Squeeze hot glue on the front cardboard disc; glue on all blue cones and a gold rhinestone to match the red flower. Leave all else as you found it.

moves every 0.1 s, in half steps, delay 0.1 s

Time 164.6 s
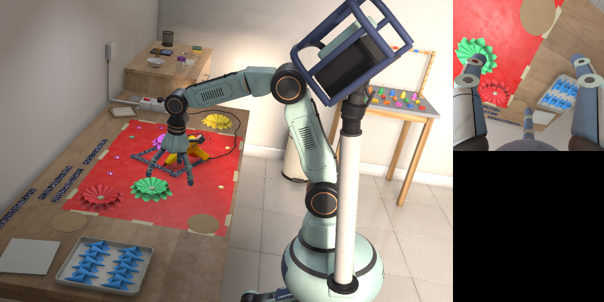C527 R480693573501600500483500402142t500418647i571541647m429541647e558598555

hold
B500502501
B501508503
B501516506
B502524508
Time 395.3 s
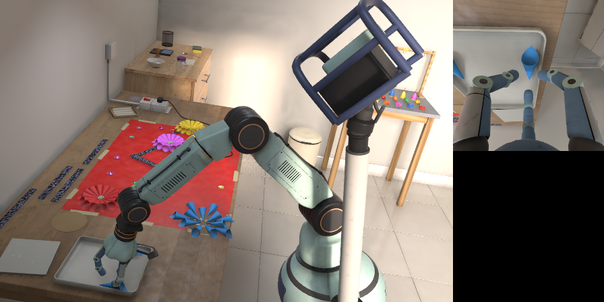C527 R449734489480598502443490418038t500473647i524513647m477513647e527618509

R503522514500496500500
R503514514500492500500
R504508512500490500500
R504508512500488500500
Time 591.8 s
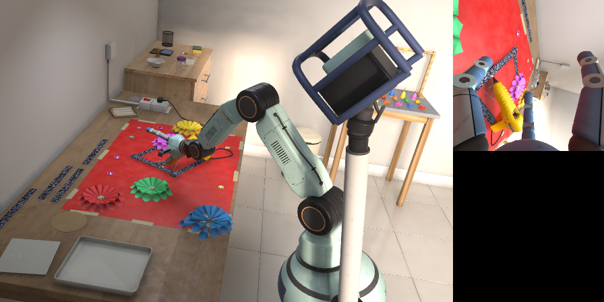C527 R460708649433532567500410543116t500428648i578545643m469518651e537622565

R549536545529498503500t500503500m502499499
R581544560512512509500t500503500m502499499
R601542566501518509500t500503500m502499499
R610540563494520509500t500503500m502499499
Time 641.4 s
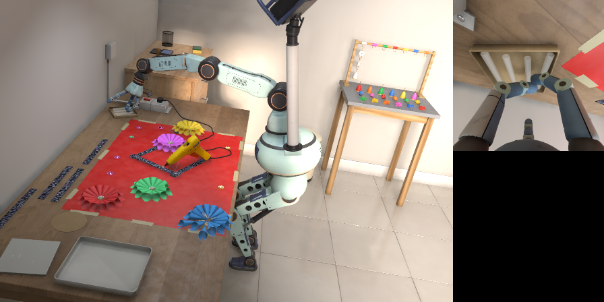C527 R398737798467593483498482402067t500507636i512506645m409553634e502664785

Rt500497501
Ri502502501
Rt500497501
Rt500497501
Rt500496502
Rt500495503
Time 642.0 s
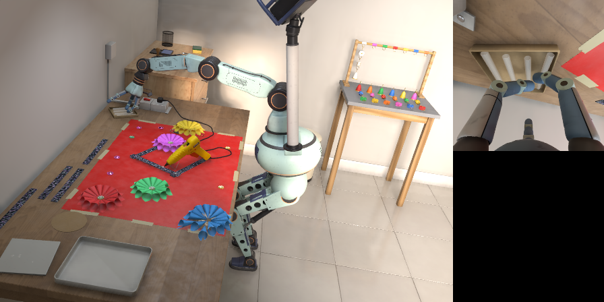C527 R398737798467593483498482402066t500501638i515509647m409553634e502664785

Rt500494504
Rt500494504
Rt500494503
Rt500495503
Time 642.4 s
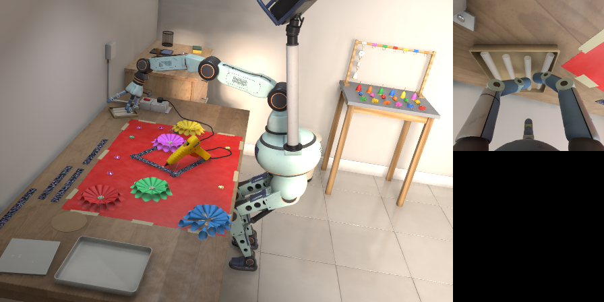C527 R398737798467593483498482402069t500494642i515509647m409553634e502664785

Rt500495502
R500506500t500494502
R500512500t500495502
R500512500t500495502
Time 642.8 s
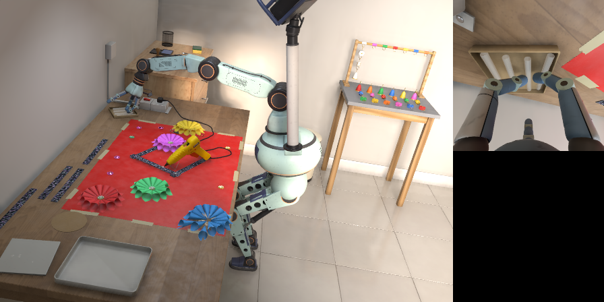C527 R398739798467593483498482402073t500488645i515509647m409553634e501665785

R500510500t500495502
R500508500t500496501
R500506500
R500504500
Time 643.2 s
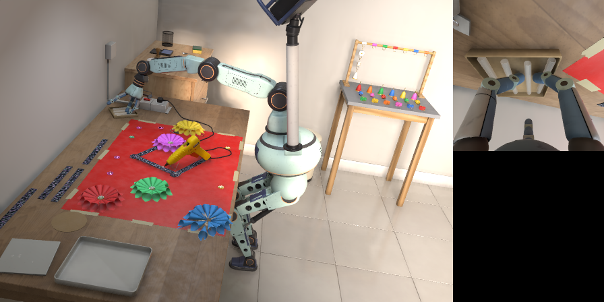C527 R398740798467593483498482402076t500483647i514508647m409553634e501665785

Ri501500500
Ri502501500
Rt500499500i503501500
Rt500498501
Ri503501501
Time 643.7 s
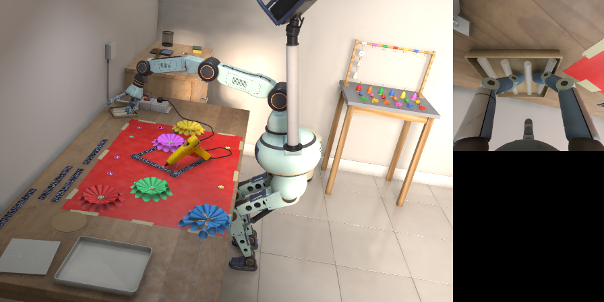C527 R398740798467593483498482402076t500483646i515509646m409553634e501666785

Ri502500501
Rt500497501i500499501
Ri499499500
R500504500i498499500
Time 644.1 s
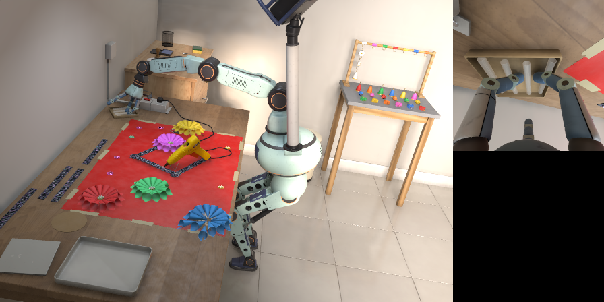C527 R398740798467593483498482402076t500483646i514508646m409553634e501666785

Ri498500500
Rt500498501i500501500
hold
R500504500t500499501
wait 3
R500506500t500498501
Rt500497501
Rt500496501
hold
Ri501500501
hold
R500504500
Ri502500501
Rt500503500i499498500
hold
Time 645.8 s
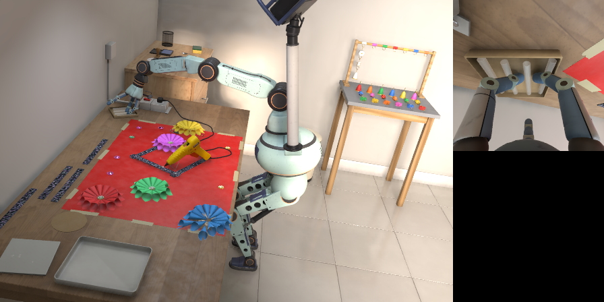C527 R398740798467593483498482402076t500483646i514508647m409553634e501666785

Ri498499500
Rt500503500i498499500
Rt500503500i498499500
Rt500503500
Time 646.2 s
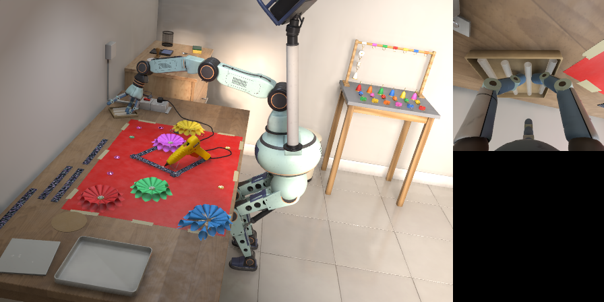C527 R398740798467593483498482402071t500488646i512507647m409553634e501666785

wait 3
Rt500501501i499498500
Rt500502500
Ri499497500
hold
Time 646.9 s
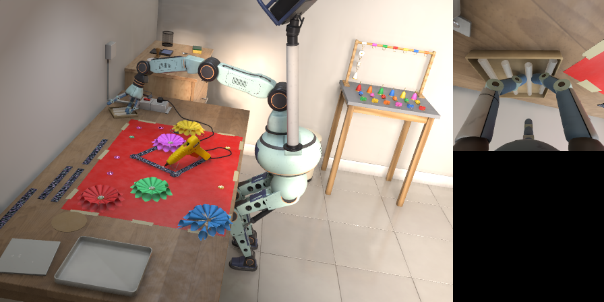C527 R398740798467593484498482402071t500488647i512507647m409553634e501666785

Ri499496500
R498502499t500501500
R498500499
R498498499t500501499i499496499
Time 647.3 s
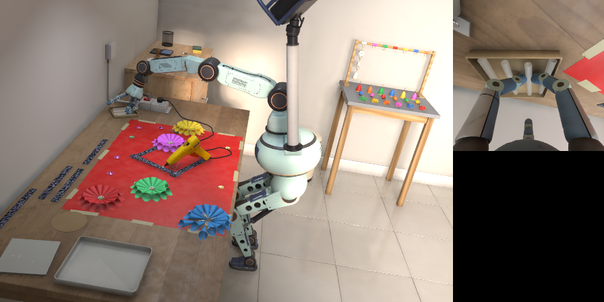C527 R398740798467593483498482402071t500488647i511506648m409553634e501666785

R498494499
R500490500
R500488500t500502498
R500486500
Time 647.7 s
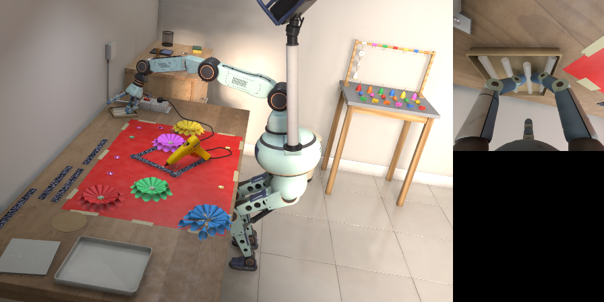C527 R398739798467593483498482402071t500487647i512505648m409553634e501665785

R500488500t500503498
R500492500t500504499i498497499
R500496500
R500498500
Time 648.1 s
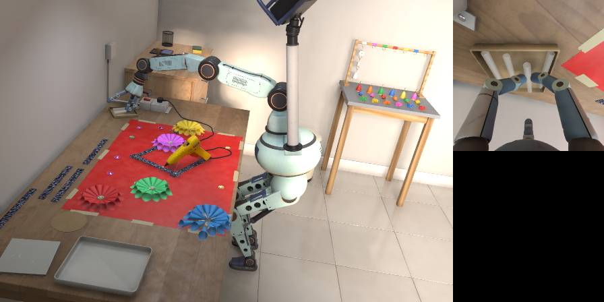C527 R398737798467593483498482402071t500488646i512506648m409553634e502664785

hold
hold
R500496500t500498501
R502490501
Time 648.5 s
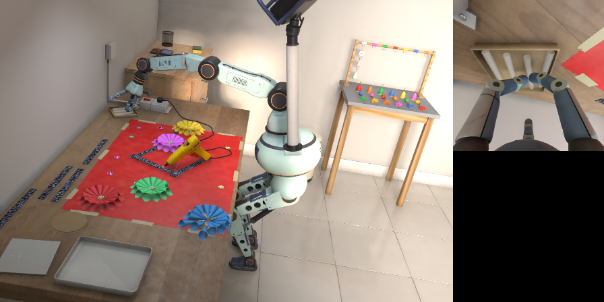C527 R398736798467593483498482402067t500491645i511503647m409553634e502664785

R504486500
hold
hold
Rt500498499i500503500
